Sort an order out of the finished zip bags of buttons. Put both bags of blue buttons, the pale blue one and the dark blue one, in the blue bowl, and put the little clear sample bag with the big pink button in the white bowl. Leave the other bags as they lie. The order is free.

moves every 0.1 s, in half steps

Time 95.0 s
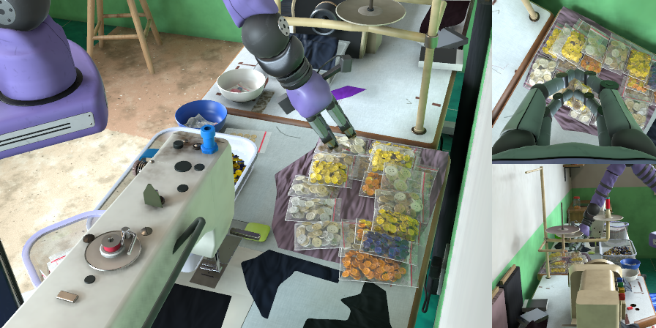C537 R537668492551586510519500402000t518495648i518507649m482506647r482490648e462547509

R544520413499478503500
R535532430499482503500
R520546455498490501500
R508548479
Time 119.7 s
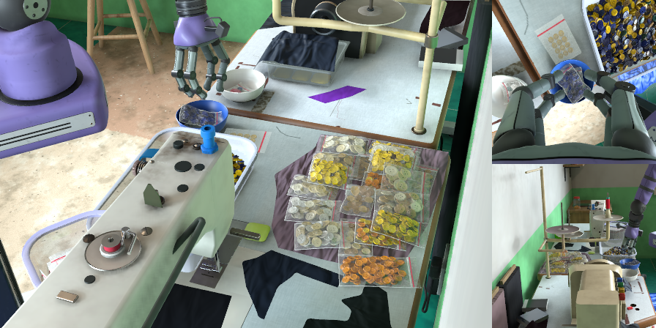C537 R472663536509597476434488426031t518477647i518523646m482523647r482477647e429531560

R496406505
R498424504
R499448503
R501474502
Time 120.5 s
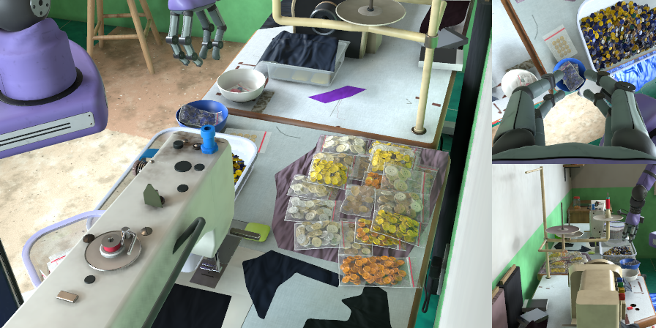C537 R472648537509597476434487426031t518477647i518523646m482523647r482477647e414523550

hold
hold
hold
R496498498
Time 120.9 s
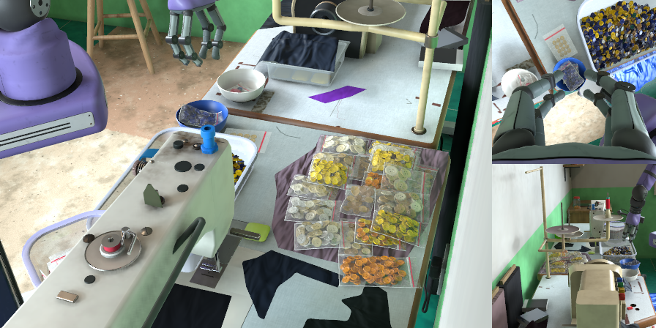C537 R471648537509597476434487426031t518477647i518523646m482523647r482477647e414523550

R501500497
hold
hold
hold
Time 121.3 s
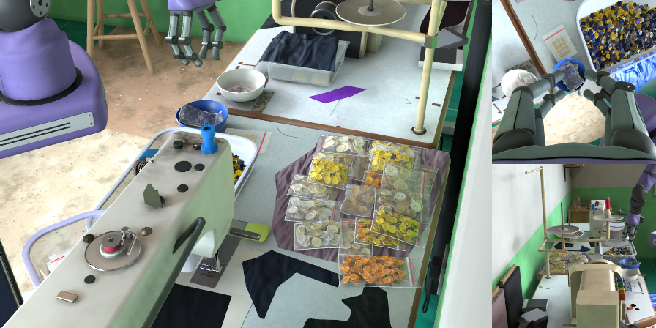C537 R472648537509597476434487426031t518477647i518523646m482523647r482477647e414523550

R502498499
hold
hold
hold
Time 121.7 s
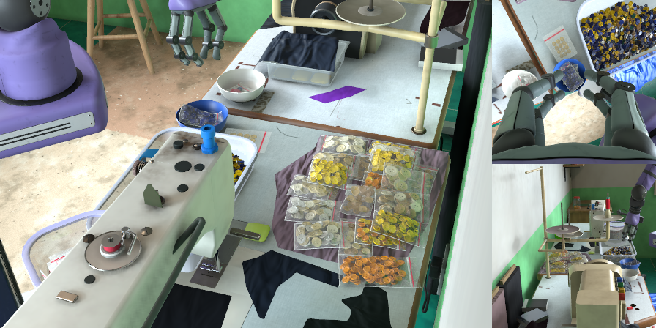C537 R472648537509597476434487426031t518477647i518523646m482523647r482477647e414523550

hold
R497500499
hold
R498500501
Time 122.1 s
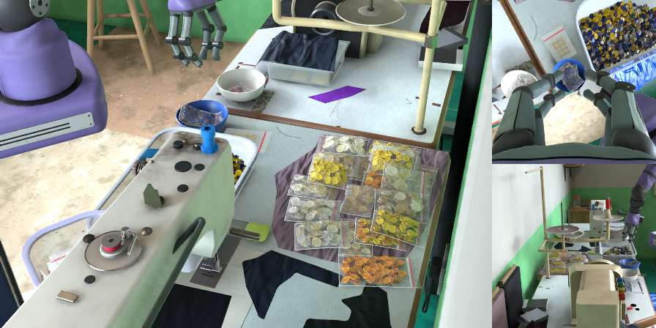C537 R472648537509597476434487426031t518477647i518523646m482523647r482477647e414523550

R499500503
hold
hold
hold
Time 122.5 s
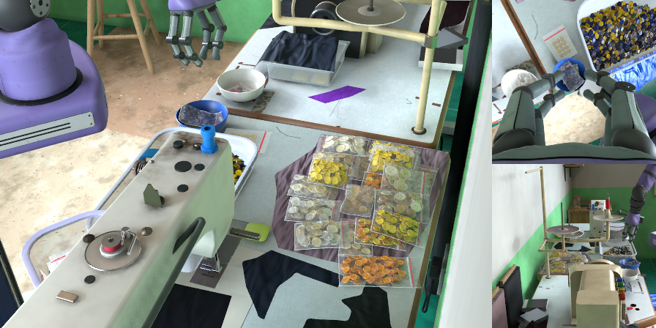C537 R472648537509597476434487426031t518477647i518523646m482523647r482477647e414523550

hold
hold
hold
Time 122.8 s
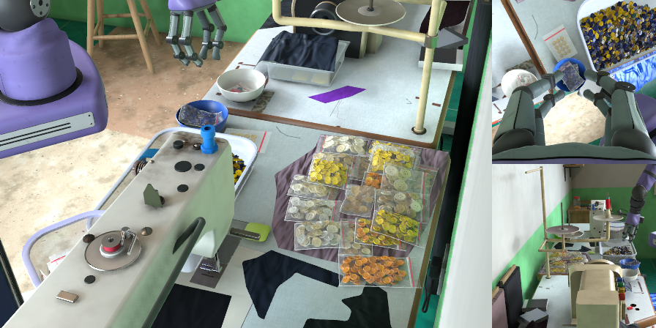C537 R472648537509597476434487426031t518477647i518523646m482523647r482477647e414523550

hold
hold
R496498498
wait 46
R499498498
R502500499
R502500499
hold
hold
R500500500
hold
hold
hold
R498498501
hold
hold
hold
hold
hold
hold
hold
R500500500
hold
hold
hold
hold
hold
hold
hold
R500500500
R502500499
hold
hold
hold
R500500500
hold
hold
hold
hold
R497498499
hold
hold
hold
hold
hold
hold
hold
hold
hold
hold
hold
hold
hold
hold
hold
R502500499
hold
hold
hold
hold
hold
hold
hold
hold
hold
hold
hold
hold
hold
hold
hold
hold
hold
hold
hold
hold
hold
hold
hold
hold
hold
hold
hold
hold
hold
hold
hold
hold
hold
hold
hold
hold
hold
done
